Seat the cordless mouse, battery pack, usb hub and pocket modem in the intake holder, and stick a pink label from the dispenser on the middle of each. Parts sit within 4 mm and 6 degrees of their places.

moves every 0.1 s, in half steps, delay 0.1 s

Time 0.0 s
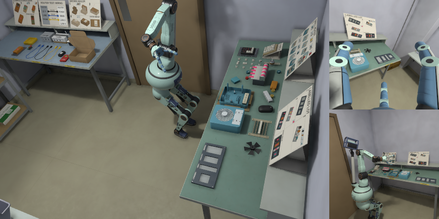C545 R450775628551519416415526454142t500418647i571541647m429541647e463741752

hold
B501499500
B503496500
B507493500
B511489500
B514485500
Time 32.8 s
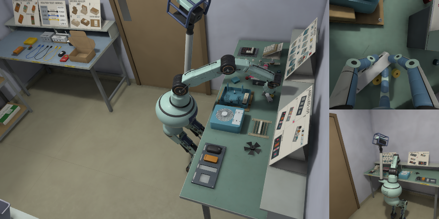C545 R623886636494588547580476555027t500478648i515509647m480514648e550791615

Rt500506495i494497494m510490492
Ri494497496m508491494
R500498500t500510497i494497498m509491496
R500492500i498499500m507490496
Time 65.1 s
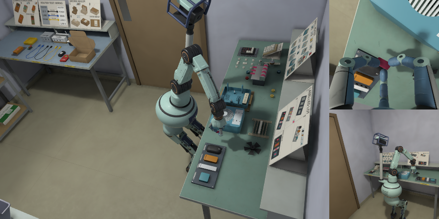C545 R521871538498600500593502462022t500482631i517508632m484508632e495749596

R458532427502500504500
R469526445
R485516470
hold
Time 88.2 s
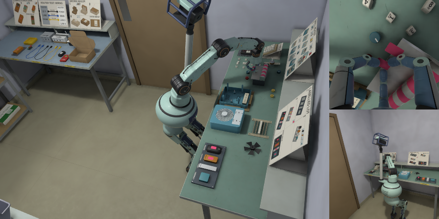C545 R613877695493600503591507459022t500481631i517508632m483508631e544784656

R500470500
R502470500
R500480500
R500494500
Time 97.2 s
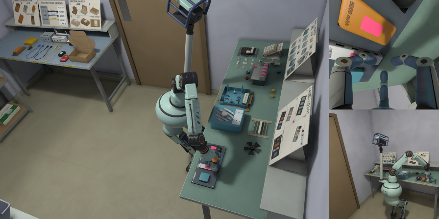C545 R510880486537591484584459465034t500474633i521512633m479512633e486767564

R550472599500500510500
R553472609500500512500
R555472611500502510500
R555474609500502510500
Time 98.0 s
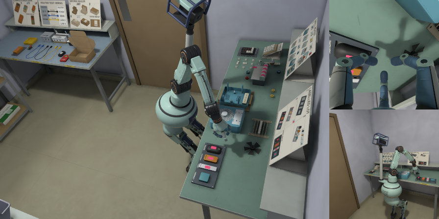C545 R534869534523595481588471463033t500476633i521512633m479512633e493746602

R553484607504500502500
R553484605
R553486607506500498500
R551486605
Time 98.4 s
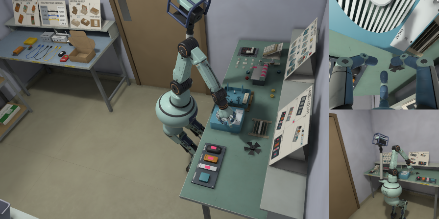C545 R544865554522596482589473463033t500476633i521512633m479512633e490743612

R553488607508498498500
R555488607508498496500
R555490607508498496500
R555490609510498496500
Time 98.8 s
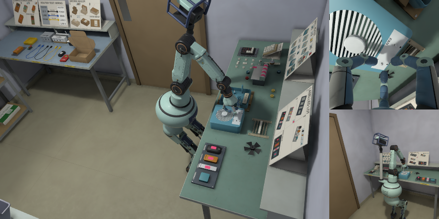C545 R557862581524596486588472462033t500476633i521512633m479512633e486741618

R555492609510500496500
R557494611510500498500
R557494611510498500500
R557494613510498500500
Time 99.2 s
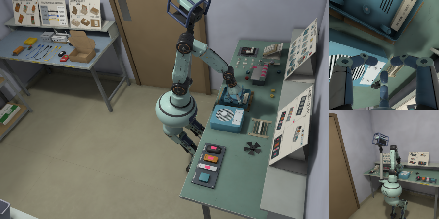C545 R568861605525596492588474461033t500476633i521512633m479512633e489742619

R557496613510498502500
R559498613510500504500
R559500611510500508500
R559502611508498510500
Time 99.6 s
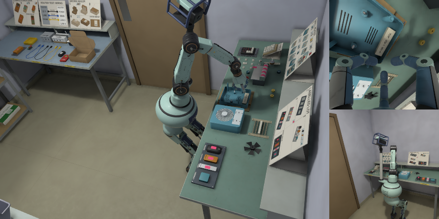C545 R579859627524597496589477460033t500476633i521512633m479512633e497744621

R559502611506498510500
R559504613506500512500
R557506611506500514500
R557508611504500514500
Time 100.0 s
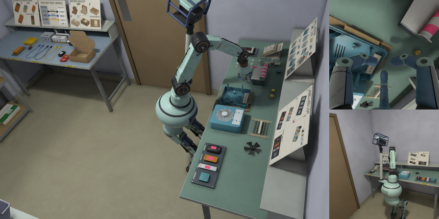C545 R591860651515599500590486459033t500476633i521512633m479512633e512750629

R557510609504500514500
R557512609504500514500
R555514607502500514500
R553518605502500512500
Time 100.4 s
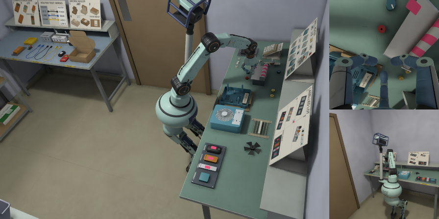C545 R604862678502600502591499459033t500476633i521512633m479512633e532767645

R550520597502500510500
R546520587502500508500
R536518571502500504500
R527514553502500502500
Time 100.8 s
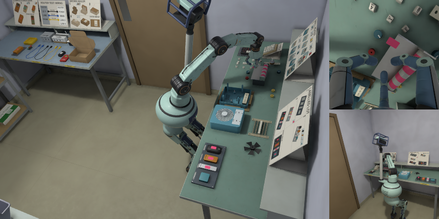C545 R613866697495600502591506459033t500476633i521512633m479512633e542782656

R515508528
hold
hold
hold
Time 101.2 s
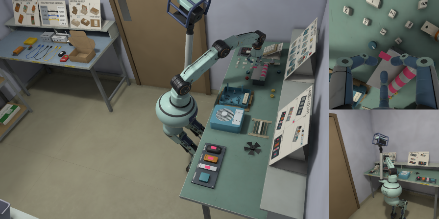C545 R617868704494600503591507459033t500476633i521512633m479512633e545791662

hold
R500514500
R500528500
R500538500
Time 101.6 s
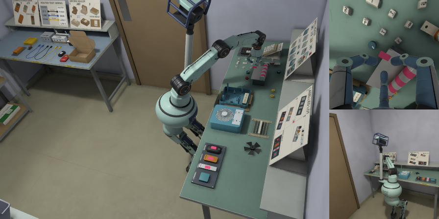C545 R617870704494600503591507459033t500476633i521512633m479512633e545791662

R500538500
R500532500
R500524500t500505500i496497500m505497500
R500514500
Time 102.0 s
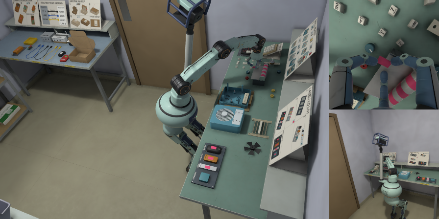C545 R617876704494600503591507459033t500476633i521512633m479512633e546793662

R500506500i495497500
R500504500t500499500i499499500m501500500
Rt500501499i497499498m503498498
Ri497499498
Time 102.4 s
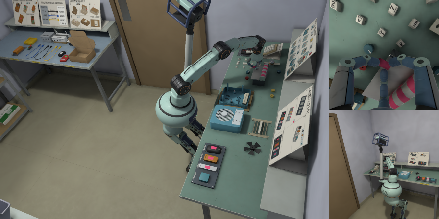C545 R617878704494600503591507459024t500480633i517509632m483509632e546794662

Rt500502499m504498499
Ri497499499m504499499
hold
hold
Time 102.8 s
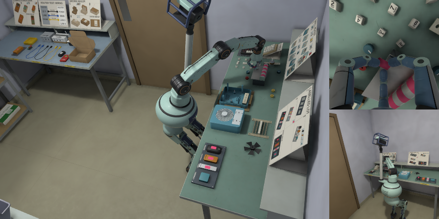C545 R617878704494600503591507459022t500481631i517509632m483508632e547794662

R500500500
R500496500
R498486502
R498476502
R500470500
R500470498
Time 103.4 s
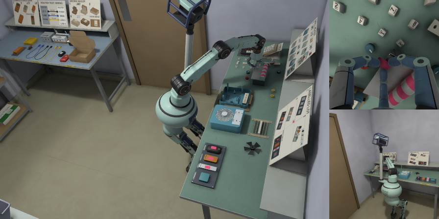C545 R617875704494600503591507459022t500482631i517509632m483508632e546793662

R500480500
hold
R500498500
hold
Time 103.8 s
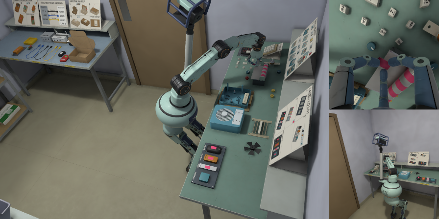C545 R617871704494600503591507459022t500482631i517509632m483508632e545791662

hold
R490492480
R477486457500500498500
R464478435502500496500
R454474419502498494500
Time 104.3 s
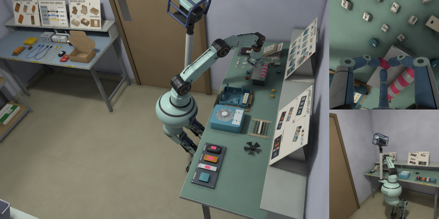C545 R615869699495600503591506459022t500482631i517509632m483508632e543785658

R448472405502498492500
R442474397502500490500
R439480394500500490500
R439484392500500490500
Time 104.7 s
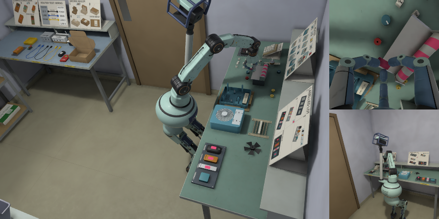C545 R602863677502600505591500460022t500482631i517509632m483508632e527761640

R439486390498500490500
R437486388498500490500
R437490390496500490500
R439492390494500492500
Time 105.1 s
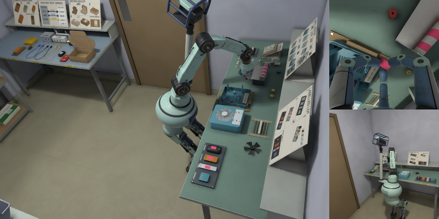C545 R589860653511599505591492460022t500482631i517509632m483508632e510749627

R439494390494498494500
R439496388494498494500
R439498390492500494500
R439498388490502496500
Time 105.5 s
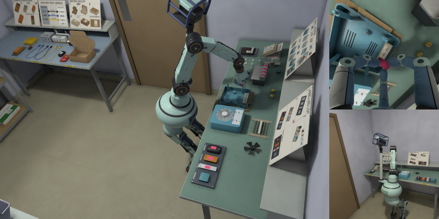C545 R576859629518598502591485461022t500482631i517509632m483508632e495743620

R439500388490500500500
R441502389490500502500
R441502389490500502500
R441504389490500504500
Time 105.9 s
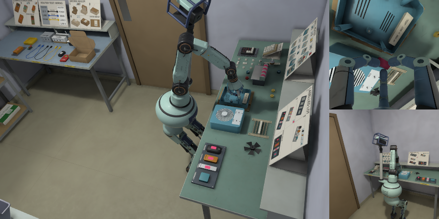C545 R563859604519598496590481462022t500482631i517509632m483508632e485741619

R441504389492500506500
R441506389492502508500
R441508387492502508500
R441508387494500510500
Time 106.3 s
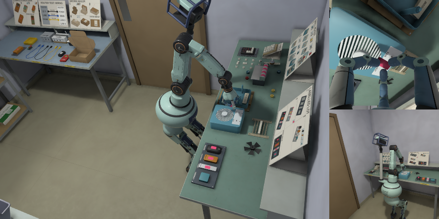C545 R550860580516598491591482463022t500482631i517509632m483508632e484740619

R441510387496500510500
R443510389496500510500
R443512387498500512500
R443512385500500512500
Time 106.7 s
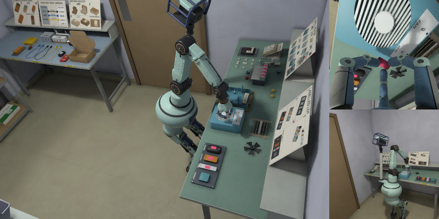C545 R537862556510599489592486464022t500482631i517509632m483508632e489743612

R441514385500500510500
R441516387502500510500
R443516387502500510500
R443518387504500510500
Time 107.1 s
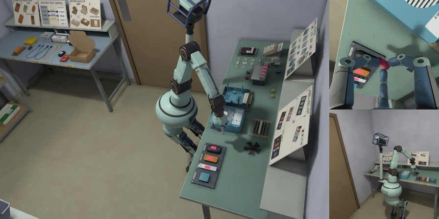C545 R523865532504600491593493464022t500482631i517509632m483508632e493748597

R441520385506500508500
R441522385506500508500
R443524387504500506500
R443526387504500506500
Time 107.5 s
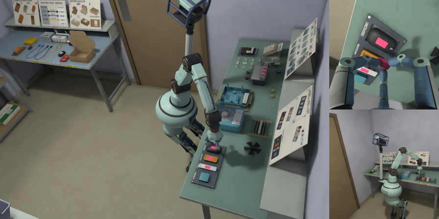C545 R512868511499600495593499464022t500482631i517509632m483508632e494755582

R441528387506500506500
R443528391506500504500
R444530397504500502500
R450530405502500502500
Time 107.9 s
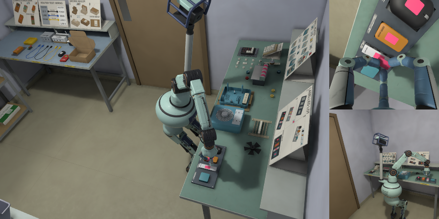C545 R499874487495600500593504464022t500482631i517509632m483508632e491770563

R460526423502500502500
R471520443
R485510470
R496504490
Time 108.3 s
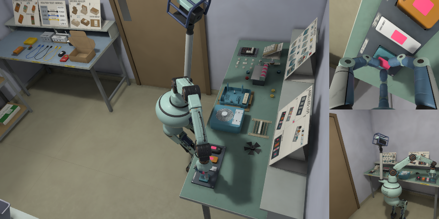C545 R490879469494600503593506464022t500482631i517509632m483508632e486787549

hold
hold
hold
R502510500
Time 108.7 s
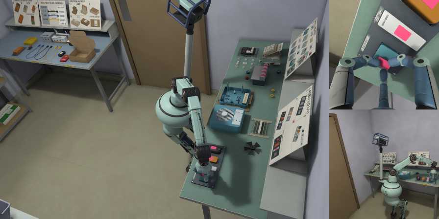C545 R490880469494600502593506464022t500482631i517509632m483508632e486787549

R502518502
R502524502
R502522500
R502516500
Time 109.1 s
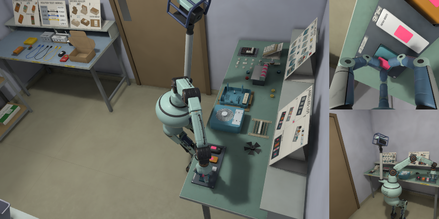C545 R490884469494600502593506464022t500482631i517509632m483508632e486788548

R500510500
R500508500t500499500i498500499m501501499
Rt500496501i502502500m498503500
Rt500494501i504503500m496504500
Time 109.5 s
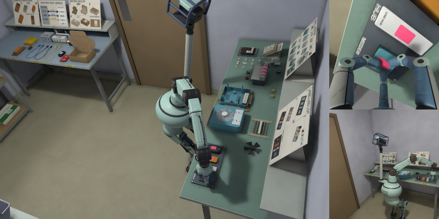C545 R490886469494600502593506464023t500480632i517509632m483509632e486789548

Ri504503501m495503501
Rm497502501
hold
hold
R502494500498500498500
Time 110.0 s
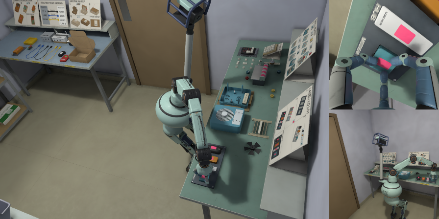C545 R490886469494600502593506464032t500476632i521512633m479512633e486789548

R504488500496502494500
R516484494491502478500
R528484489485502462500
R534484487481502452500
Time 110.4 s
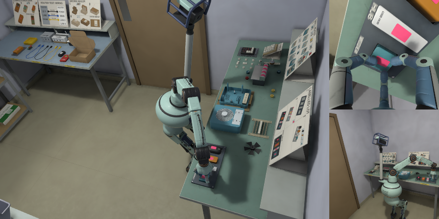C545 R492884469502600499593498463033t500475632i521512633m479512633e485786549

R536488485479502449500
R526496487483502460500
R514504492491502474500
R506510496494502486500
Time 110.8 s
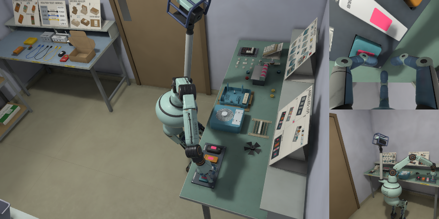C545 R500881465535592485585461465033t500475632i521512633m479512633e480782551

R502512498
R502510500
hold
hold
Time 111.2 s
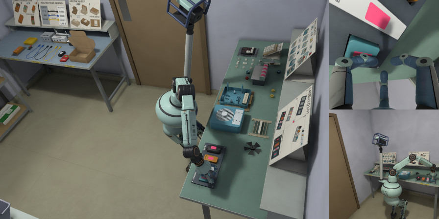C545 R501882465538591483584458465032t500477631i521512633m479512633e480782551

R502498500t500498502
R502486502
R504476512498500502500
R505470528498500504500
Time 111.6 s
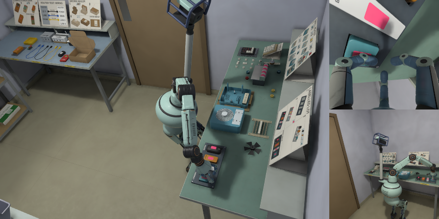C545 R501881465539591483584458465033t500475633i521512633m479512633e480781551

R509464550496502508500t500501500
R512456570492502510500t500495500i505503500m495503500
R516448588490502514500t500491504i515509511m485509511
R518446600490504516500t500480512i521512513m479512513
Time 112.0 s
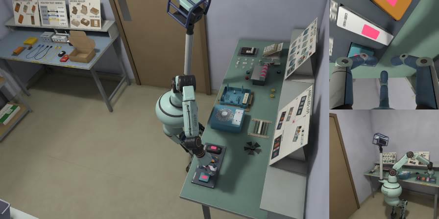C545 R503874475534592479585461466035t500474633i522512633m478513633e483769561

R519448607492504518500t500469512i531518511m469517511
R519452609492504518500t500464508i533519504m467519504
R517458604492502516500t500465503i528516501m472516501
R516466594492502514500t500477499i517510499m483510499
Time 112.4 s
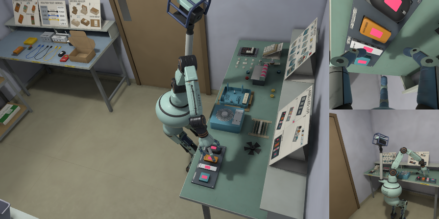C545 R507861500520593469589469466119t500436648i560534648m440534648e487749591

R514474578494502512500
R511482558496502508500t500496499
R505492532
hold
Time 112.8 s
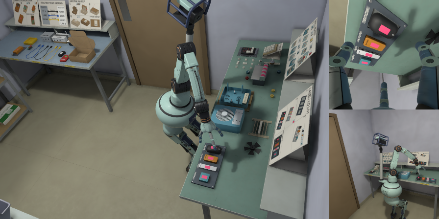C545 R509856515514592464590473466142t500419646i571541646m429541646e487744604

R500502500502500502500
hold
hold
hold
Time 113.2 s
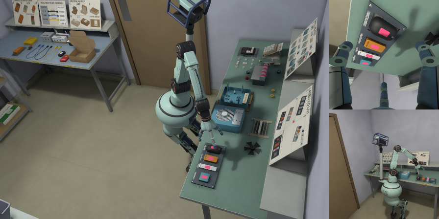C545 R509856516513593464591475466142t500417646i571541646m429541646e487744605

hold
hold
hold
hold
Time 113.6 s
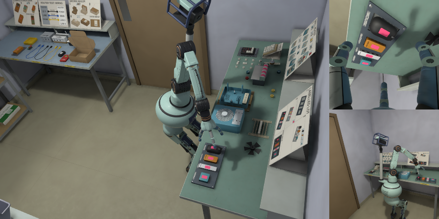C545 R509856516513593465591475466142t500417646i571541646m429541646e487744605

hold
hold
hold
hold
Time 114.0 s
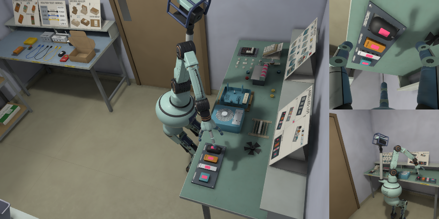C545 R509856516513593465590475466142t500417646i571541646m429541646e487744605

done
